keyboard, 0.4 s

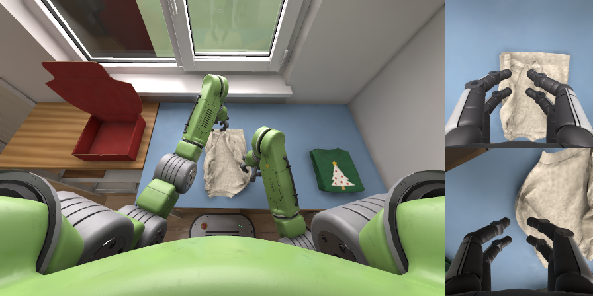R 130 652 245, 0 100 6, -94 -2 33, 27, tips 19 -22 147, 18 22 146, -18 21 147, -18 -22 147. L -28 640 457, -1 100 8, 100 1 0, 25, tips 19 21 147, 18 -20 146, -18 -20 147, -18 21 147. Base. Head 0 62. Camera 745, 0 88 47, 100 0 0

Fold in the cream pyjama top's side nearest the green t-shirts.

R> d1 f1 s6 e1 x1 L> d2 w4 x1
